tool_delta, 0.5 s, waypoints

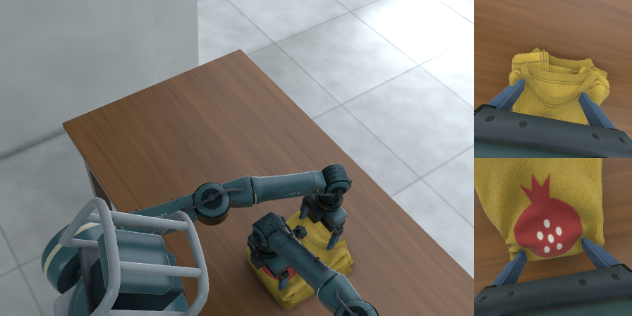R 127 1268 665, 7 100 5, 60 0 -80, 104. L 260 1254 775, -7 100 -5, 57 -1 -82, 103. Base. Camera 2132, 3 78 63, 100 -4 0

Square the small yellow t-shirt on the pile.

R500500502500500500501 L500479492500500481466 B500500500
